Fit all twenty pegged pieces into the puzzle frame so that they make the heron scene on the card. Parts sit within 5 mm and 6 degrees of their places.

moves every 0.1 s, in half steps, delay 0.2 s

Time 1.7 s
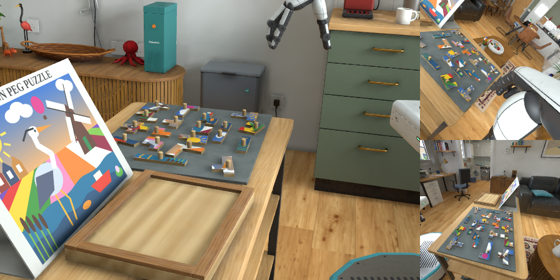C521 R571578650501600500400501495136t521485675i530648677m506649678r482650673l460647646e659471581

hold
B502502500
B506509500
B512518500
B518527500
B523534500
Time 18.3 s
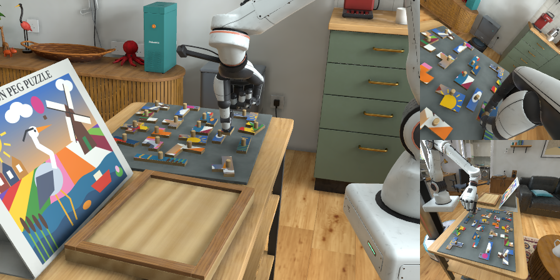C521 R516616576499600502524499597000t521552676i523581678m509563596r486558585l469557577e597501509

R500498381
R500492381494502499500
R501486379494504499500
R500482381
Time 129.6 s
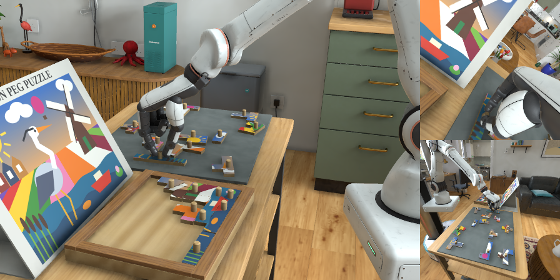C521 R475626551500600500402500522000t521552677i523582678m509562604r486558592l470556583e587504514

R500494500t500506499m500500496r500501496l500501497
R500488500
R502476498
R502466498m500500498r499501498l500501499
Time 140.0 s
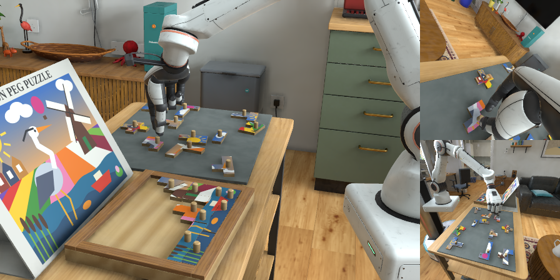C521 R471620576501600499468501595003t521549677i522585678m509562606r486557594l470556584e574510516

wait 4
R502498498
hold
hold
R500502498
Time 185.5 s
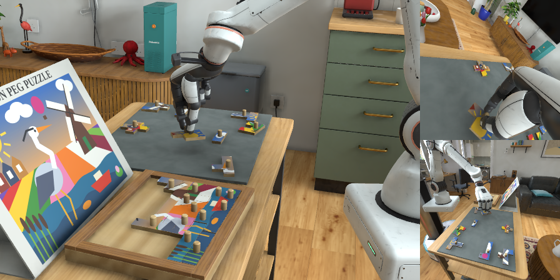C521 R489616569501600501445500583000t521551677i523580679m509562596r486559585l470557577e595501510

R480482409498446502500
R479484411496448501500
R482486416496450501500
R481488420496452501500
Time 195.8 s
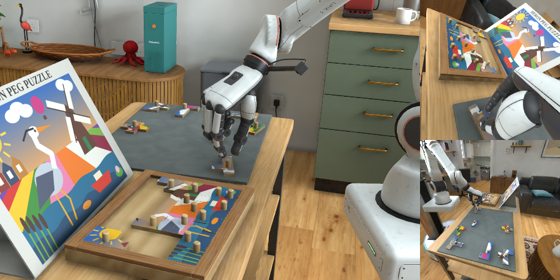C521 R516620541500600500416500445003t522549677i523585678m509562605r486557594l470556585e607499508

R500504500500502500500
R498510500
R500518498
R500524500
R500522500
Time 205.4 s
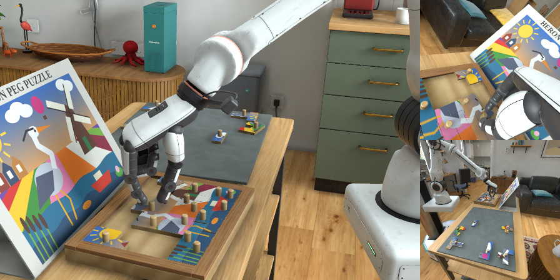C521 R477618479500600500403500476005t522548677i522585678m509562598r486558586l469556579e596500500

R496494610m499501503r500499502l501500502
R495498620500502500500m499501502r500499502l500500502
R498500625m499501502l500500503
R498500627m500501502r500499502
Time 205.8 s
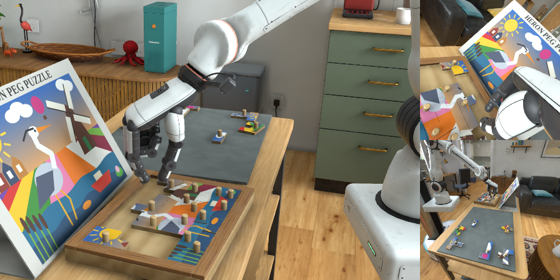C521 R476615496500600500403500476003t521548677i522584678m509561603r486559591l469556581e598500503

R498500625
R499504623502502500500l501499501
R499508623
R499512623
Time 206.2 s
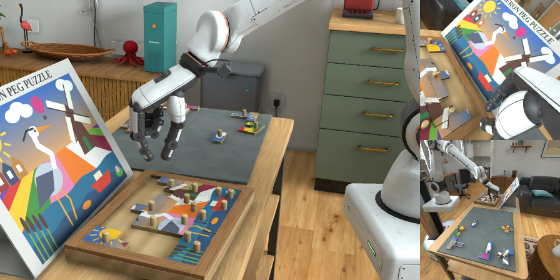C521 R475615523500600499403500476004t521548677i522584678m509562605r486557593l469556584e593501509

R500510625
R503506624
R503502622502502500500
R503500622
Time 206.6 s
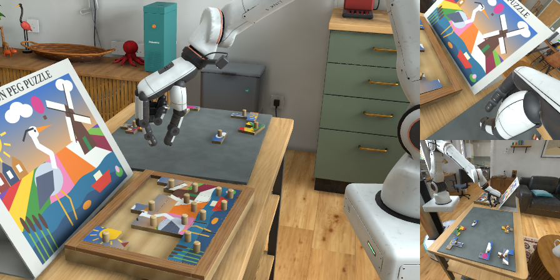C521 R475617550500600499403500477004t521548677i522584678m509562606r486557594l470555585e586505518

R503498622502502500500
R505500622
R507500623502502500500
R509500623502504500500
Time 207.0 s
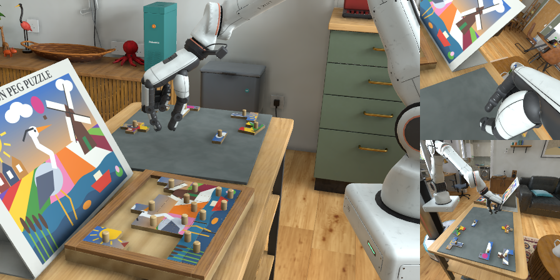C521 R475617577500600499403499478004t521548677i522584678m509562606r486557594l470555585e580511530

R511500623
R511500623
R513500622502502500500
R516500620
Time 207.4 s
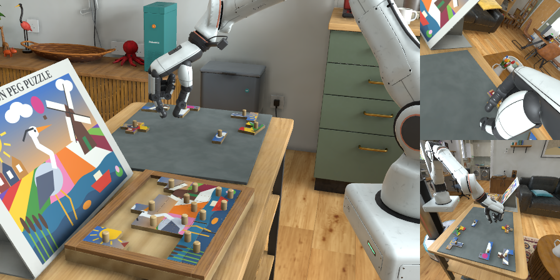C521 R477618604500600499402500479004t521548677i522584678m509562606r486557594l470555585e575520545

R519500615502504500500
R523500608
R524498594
R522498575502502500500
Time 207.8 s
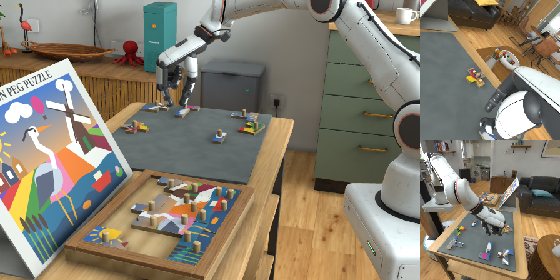C521 R479618627500600499402500480004t521548677i522584678m509562606r486557594l470555585e572536560

R516500549
R509506525
R505508507
R502506500
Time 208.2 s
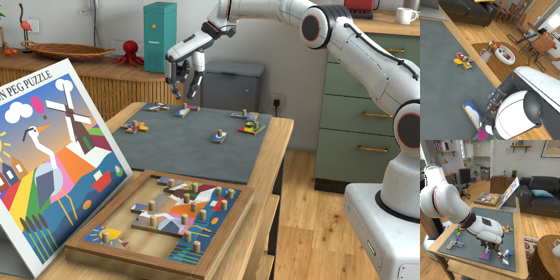C521 R484619646500600499402500482004t521548677i522584678m509562606r486557594l470555585e571552571

hold
hold
hold
R502498498
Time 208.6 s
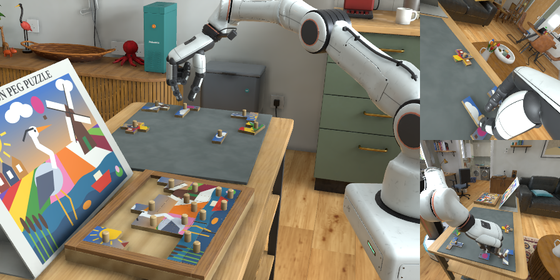C521 R485621648500600500402500482004t521548677i522584678m509562606r486557594l470555585e571554572

hold
hold
R502496498
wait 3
R500502498500502500500
R500508498
R500516498
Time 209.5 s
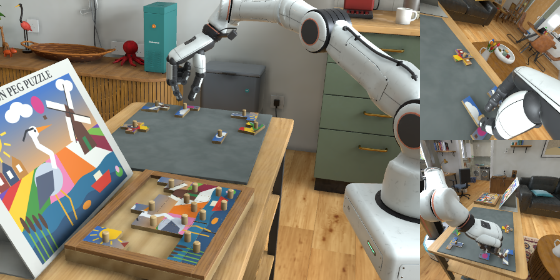C521 R485621649500600500402500482004t521548677i522584678m509562606r486557594l470555585e571554572

R502522498
R502520498
R500510498
R500502498
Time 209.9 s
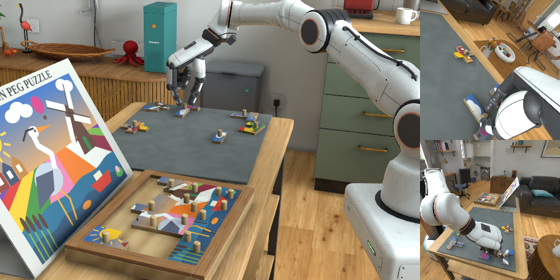C521 R485625648500600499402500483004t521548677i522584678m509562606r486557594l470555585e571554572

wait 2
Rt500507500i500494500
hold
Rt500507500i501494500
Rt501504498i501496498
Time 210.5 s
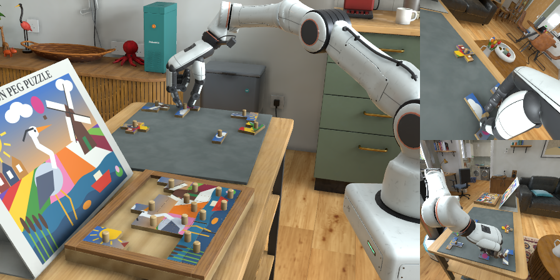C521 R485626648500600500402500483004t521548677i522584678m509562606r486557594l470555585e571554572

Rt500506497i501494497m500500496r500500497l500501497
Rm500499495r500500496l501500496
Rr500500496l501501496
Rm500500495r500500496l501501496
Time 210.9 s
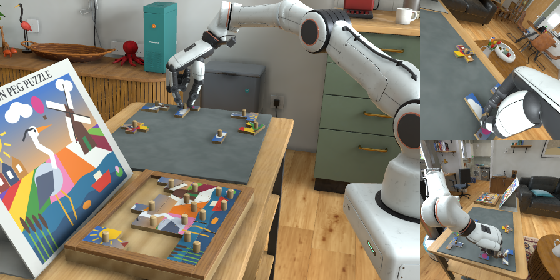C521 R485626648500600500402500483000t521552677i523581678m509562605r486557593l470555584e571554572

R502492498
R502486498t501506499i501495499m500500496r500501497l500501497
R502474498
R502464498m500500498r500502498
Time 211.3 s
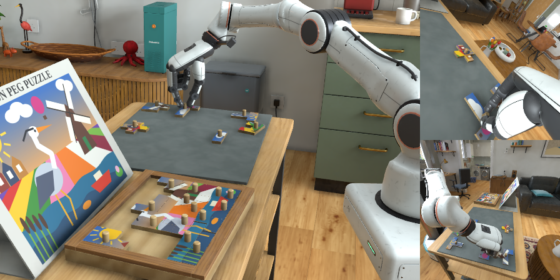C521 R485626648500600500402500483000t521552677i523581678m509562598r486557588l470557579e571554572

R500464498
R501476496
R502488498
R502494498
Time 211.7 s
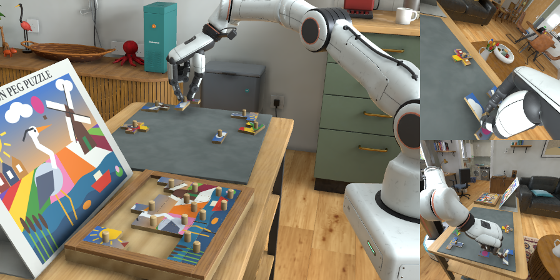C521 R485620649500600500401500483000t521552677i523581679m509562596r486559586l469557577e571553572

hold
hold
hold
hold
R495492485
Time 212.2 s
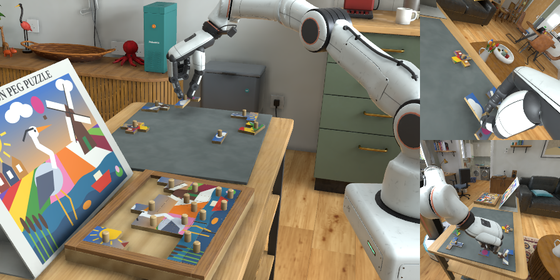C521 R485618649500600500402500483000t521552677i523581679m509562596r486559585l469557577e571553572

R489488469
R480486444502502500500
R474490422
R470492399
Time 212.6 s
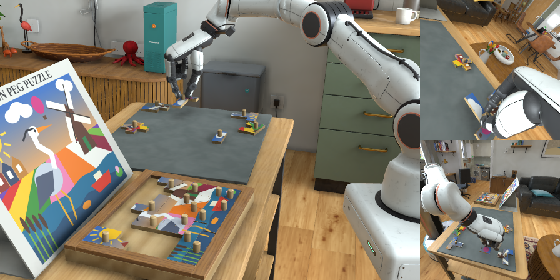C521 R483617644500600500401500483000t521552677i523581679m509562596r486559585l469557577e571549570

R472496387
R474496379500502500500
R476496371
R480496370
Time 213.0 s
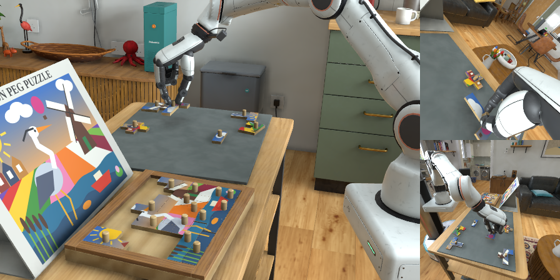C521 R477617622500600500401500484000t521552677i523581679m509562596r486559585l469557577e572531556

R482498369
R486498374
R486498372498500500500
R486496370
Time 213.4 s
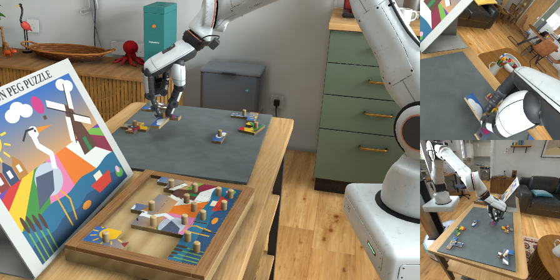C521 R472617598500600501401500485000t521552677i523581679m509562596r486559585l469557577e575518540

R488494370498502502500
R492488373
R492482371
R492480373
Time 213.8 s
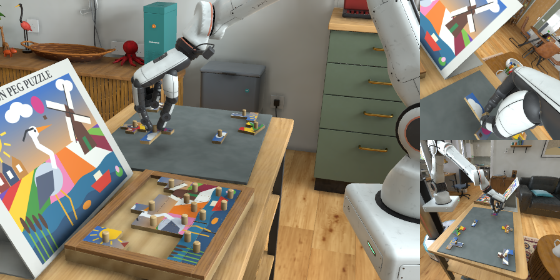C521 R469616567500600500401500486000t521552677i523581679m509562596r486559585l469557577e579510526

R492480373
R494484374498500500500
R494490374
R494496372498500500500
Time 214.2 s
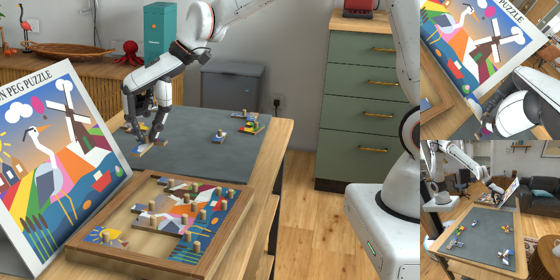C521 R467613543499600501401500486000t521552677i523581679m509562596r486559585l469557577e586504515

R495498370
R496498372
R498498374
R497500385498502500500
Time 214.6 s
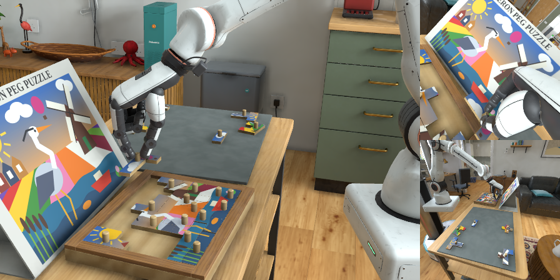C521 R466612511500600501401500487000t522552677i523581679m509562596r486559585l469557577e590502507

R498502401
R498508426
R499514449
R502522472
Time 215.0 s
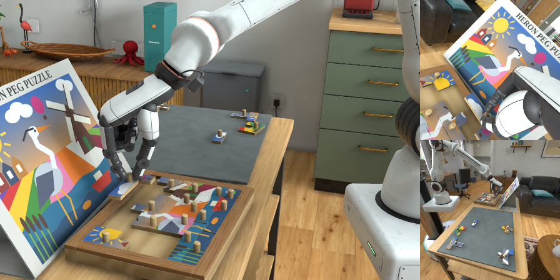C521 R465612488500600501401500488000t522552677i523581679m509562596r486559585l469557577e590502501

R502524490
R502520500
R502512502
R502504502
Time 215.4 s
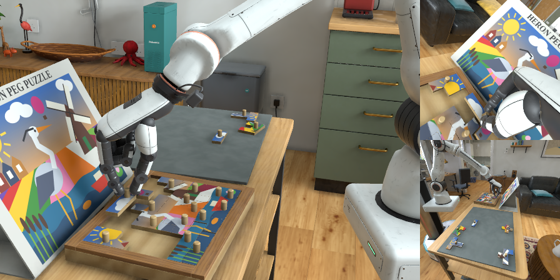C521 R465617483500600500401500487000t522552677i523581679m509562596r486559585l469557577e587503500

hold
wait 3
R502498502
hold
R502498502
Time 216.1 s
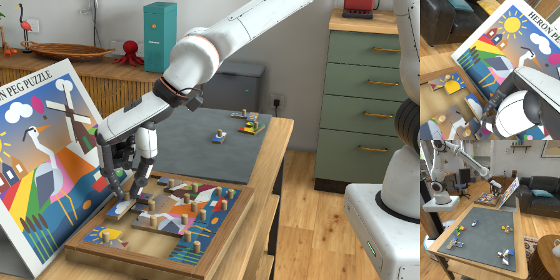C521 R465619483500600500401500487000t522552677i523581679m509562596r486559585l469557577e587503500

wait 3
R500498502
hold
R502502502
R502504502
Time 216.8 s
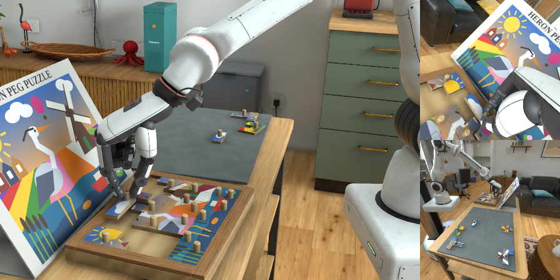C521 R464619483500600500401500487000t522552677i523581679m509562596r486559585l469557577e586503500

R502506500
R502506500
R502506500
R500502500
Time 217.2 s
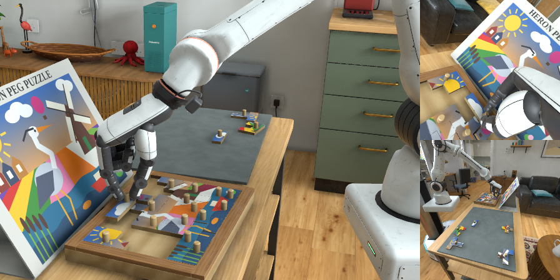C521 R464620483500600500401500488000t522552677i523581679m509562596r486559585l469557577e586503500

R500502500
R500502500
R502502500
hold
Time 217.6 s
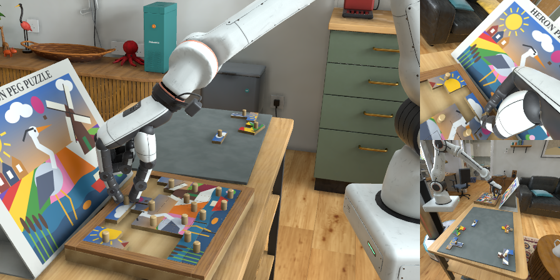C521 R464621483500600500401500487000t522552677i523581679m509562596r486559585l469557577e585504500

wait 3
R502498500
hold
R504498499500498500500
hold
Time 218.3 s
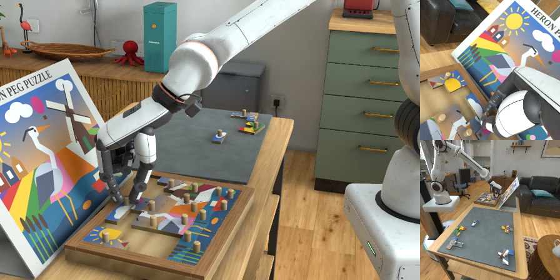C521 R464621483500600500401500487000t522552677i523581679m509562596r486559585l469557577e585504500

R502500500
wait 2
Rt501504499i500496499
Rt500502500i500498500
Rt500499500i500501500
Rt500499500i500501500
